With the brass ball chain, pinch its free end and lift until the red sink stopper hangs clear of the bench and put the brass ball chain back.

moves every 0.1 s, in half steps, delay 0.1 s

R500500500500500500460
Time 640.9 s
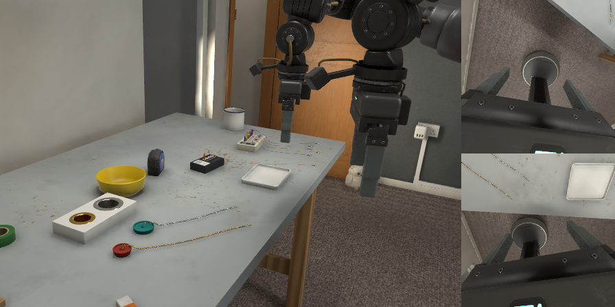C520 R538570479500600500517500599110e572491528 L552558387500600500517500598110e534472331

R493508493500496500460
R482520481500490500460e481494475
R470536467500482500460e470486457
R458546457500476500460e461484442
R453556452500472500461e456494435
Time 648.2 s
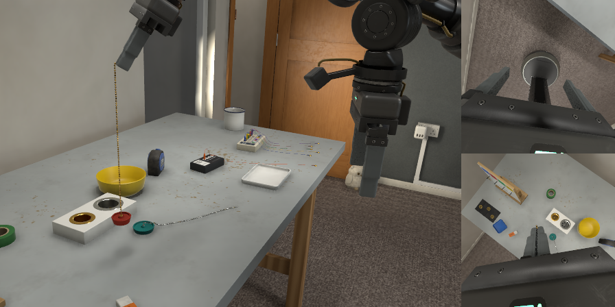C520 R456528426451586489463491592001e554483446 L552558387500600500517500598110e534472331

hold
hold
hold
hold
R500518500
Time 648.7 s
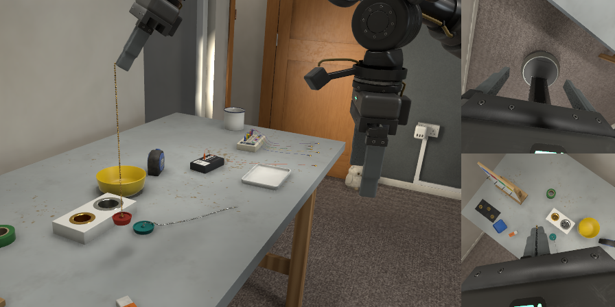C520 R456528426451586489463491592001e554483446 L552558387500600500517500598110e534472331

R500538500
R500562500500500498500e491514520
R500574502e490520522
R502574502501500496500e489526516
R502562502501500494500e490530502
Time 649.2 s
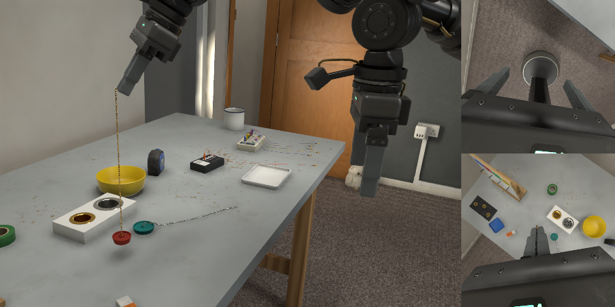C520 R456541426452587489463491592001e553486449 L552558387500600500517500598110e534472331

R504550501503500493500
R509548503503500493500
R522554510502500489500
R540564517501500486500
R557572524503500483500
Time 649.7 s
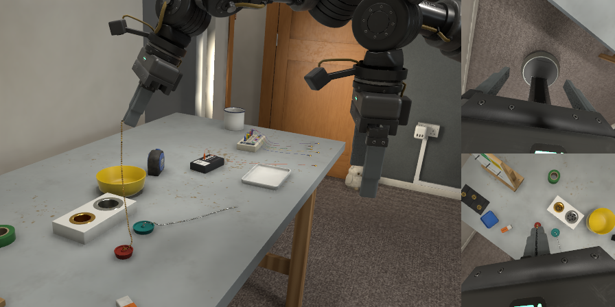C520 R459555427458590491462492592001e551492450 L552558387500600500517500598110e534472331

R568574528505500481500
R574574529504500479500
R575576531504500479500e497502553
R577578531504500477500e499508549
R575576533504500477500
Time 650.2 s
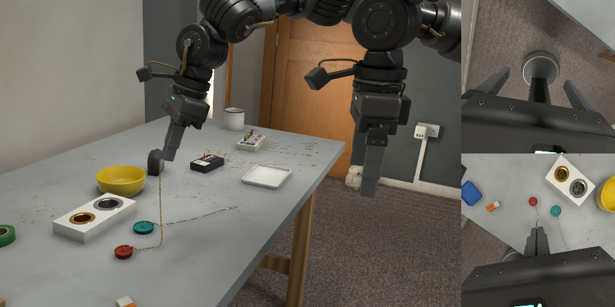C520 R476573435473596495461494592001e549492465 L552558387500600500517500598110e534472331

R573576536504500477500
R572574538504500479500
R572578538504500479500
R568574541503500483500
R567576543503500485500
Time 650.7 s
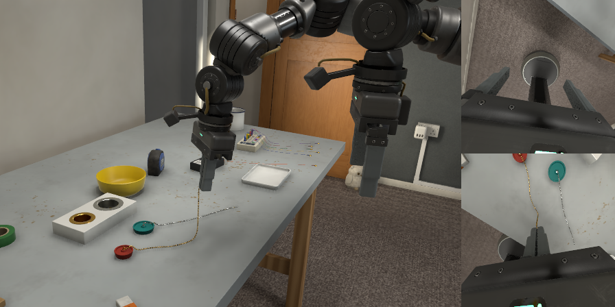C520 R494593444491600498460498592001e548498476 L552558387500600500517500598110e534472331

R569576545502500487500
R569576543502500489500e505534550
R566574541e509534551
R559566534e510534543
R552556527e509530541
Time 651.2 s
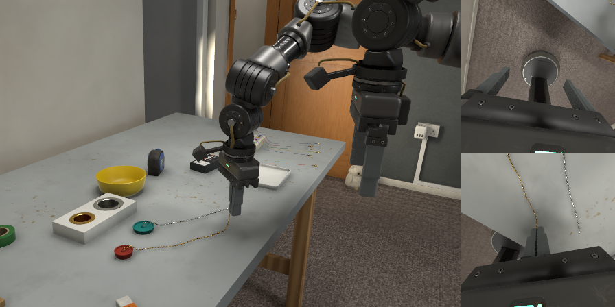C520 R511612455499600500460500592001e549507488 L552558387500600500517500598110e534472331

R538538518
R529530513500500498500
R516514507
hold
R500500500
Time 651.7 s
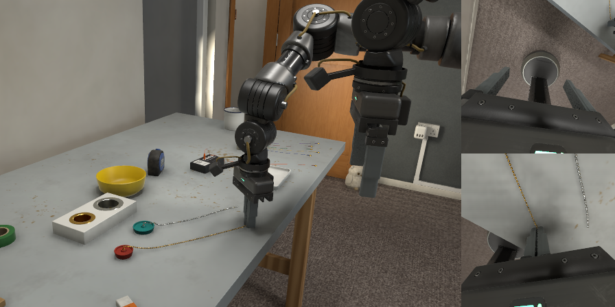C520 R518619458500600500460500592001e551513495 L552558387500600500517500598110e534472331

hold
R500500500
R500500500500500500525
hold
hold
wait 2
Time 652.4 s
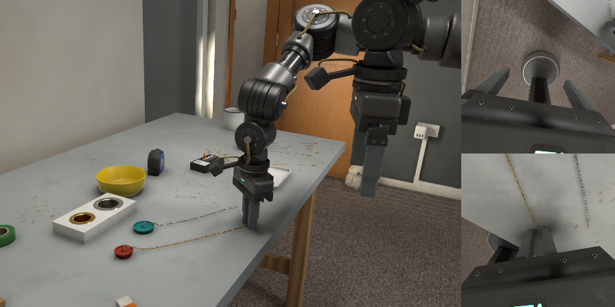C520 R518620458500600500460500592024e551513495 L552558387500600500517500598110e534472331

hold
R500492500500500500524
R500470500
R500442500
R502414500
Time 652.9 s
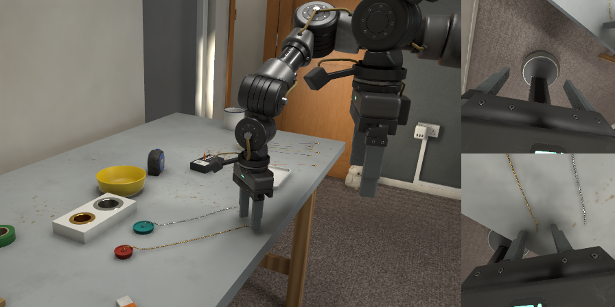C520 R518616458500600500460500592050e551511496 L551558387500600500517500598110e534472331

R500400500e512424510
R500406500
R500426500
R500460498
R500486500
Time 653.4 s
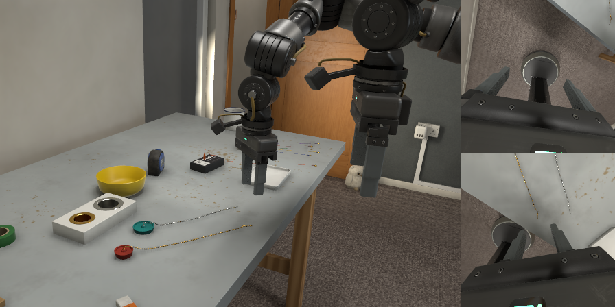C520 R518595458500600500460500592050e554496499 L552558387500600500517500598110e534472331

hold
hold
hold
hold
hold
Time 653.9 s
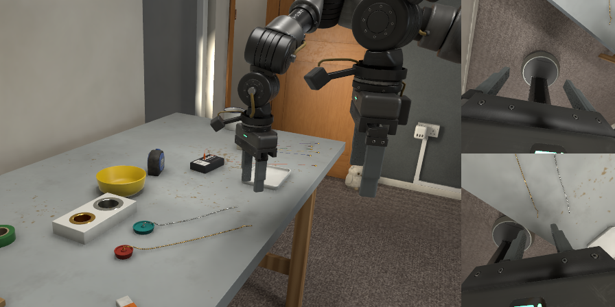C520 R518594458500600500460500592050e554494499 L552558387500600500517500598110e534472331

hold
hold
hold
hold
hold
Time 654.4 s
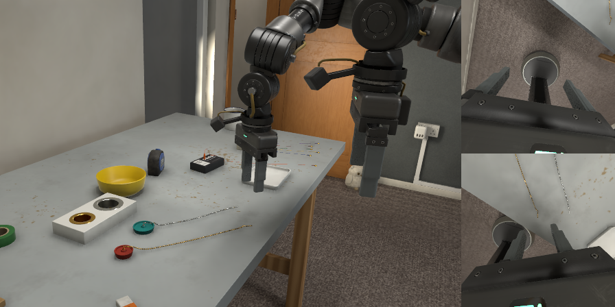C520 R518594458500600500460500592050e554495499 L552558387500600500517500598110e534472331

done
